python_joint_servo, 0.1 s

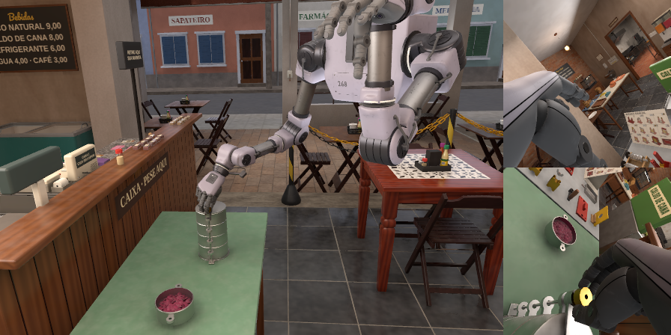R joints -15 24 102 21 -46 -24, 414 -411 1024, 12 -28 -95, 91 41 0, 22, tips 15 27 124, 22 64 126, 5 64 125, -11 40 66, -27 37 59. L joints 52 3 126 0 -106 0, 566 291 1588, 57 5 -82, -82 -2 -57, 96, tips 15 12 123, 26 -105 124, 5 -106 125, -16 -106 122, -40 -102 103. Torso joints 748. Base. Camera 1082 676 1601, -60 -74 -31, -77 64 -3
right.servo_j([-0.260, 0.427, 1.783, 0.369, -0.801, -0.417])
right.gripper.move(0.022)
right.move_thumb(0.015, 0.027, 0.124)
right.move_index(0.022, 0.064, 0.126)
right.move_middle(0.005, 0.064, 0.125)
right.move_ring(-0.011, 0.040, 0.066)
right.move_little(-0.027, 0.037, 0.059)
left.servo_j([0.900, 0.052, 2.199, 0.002, -1.851, 0.003])
left.gripper.move(0.096)
left.move_thumb(0.015, 0.012, 0.123)
left.move_index(0.026, -0.105, 0.124)
left.move_middle(0.005, -0.106, 0.125)
left.move_ring(-0.016, -0.106, 0.122)
left.move_little(-0.040, -0.102, 0.103)
torso.move(0.748)
base.move(0.000, 0.000, 0.000)

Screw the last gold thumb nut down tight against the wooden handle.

right.servo_j([-0.229, 0.308, 1.754, 0.043, -0.856, -0.089])
right.gripper.move(0.006)
right.move_thumb(0.015, 0.032, 0.123)
right.move_index(0.022, 0.062, 0.125)
right.move_middle(0.005, 0.063, 0.124)
right.move_ring(-0.012, 0.040, 0.066)
left.servo_j([0.902, 0.053, 2.199, 0.003, -1.852, 0.003])
